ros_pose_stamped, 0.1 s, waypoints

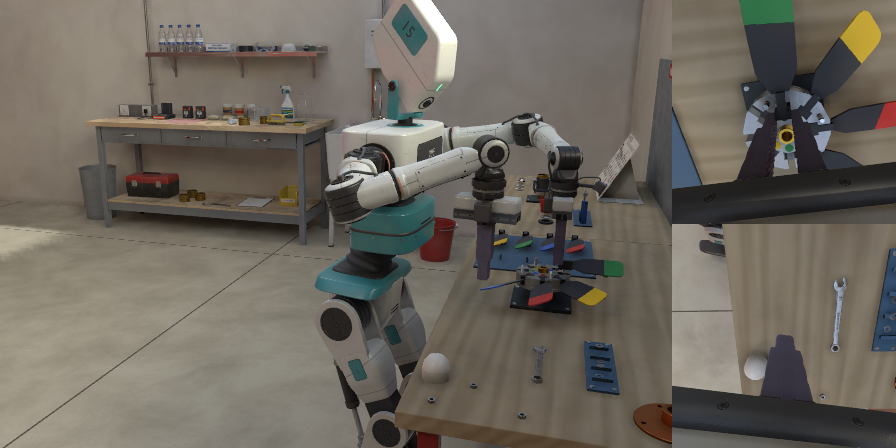R 405 -399 184, 0 0 -100, 100 -1 0, 0. L 501 -9 117, 0 0 -100, 15 -99 0, 20. Base. Camera 730 -1723 651, -44 86 -26, 89 45 -1
right_pose: {position: {x: 0.4054, y: -0.3990, z: 0.1842}, orientation: {x: -0.711, y: -0.703, z: 0.002, w: 0.001}}
right_gripper: {position: 0.0000}
left_pose: {position: {x: 0.5005, y: -0.0088, z: 0.1170}, orientation: {x: 0.997, y: 0.074, z: -0.001, w: 0.001}}
left_gripper: {position: 0.0199}
base: {forward: 0.0000, left: 0.0000, turn_left: 0.000}

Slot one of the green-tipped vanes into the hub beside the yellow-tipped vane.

right_pose: {position: {x: 0.4051, y: -0.3996, z: 0.1844}, orientation: {x: -0.714, y: -0.700, z: 0.000, w: 0.000}}
right_gripper: {position: 0.0005}
left_pose: {position: {x: 0.5012, y: -0.0071, z: 0.1084}, orientation: {x: 0.997, y: 0.073, z: 0.001, w: 0.000}}
left_gripper: {position: 0.0000}
base: {forward: 0.0005, left: 0.0000, turn_left: 0.000}
